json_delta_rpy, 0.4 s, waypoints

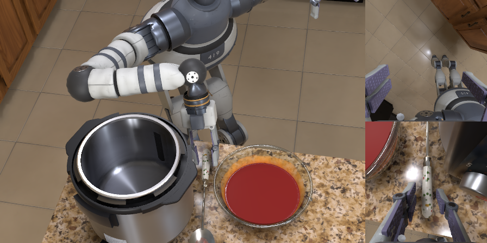R 437 -267 34, 41 -17 -90, -59 -80 -12, 38. L 344 220 214, 0 0 -100, 0 -100 0, 120. Camera 1164 -701 1200, -57 30 -77, 54 84 -8

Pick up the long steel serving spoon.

{"right": {"position": {"x": 0.1, "y": 0.0, "z": -16.1}}}
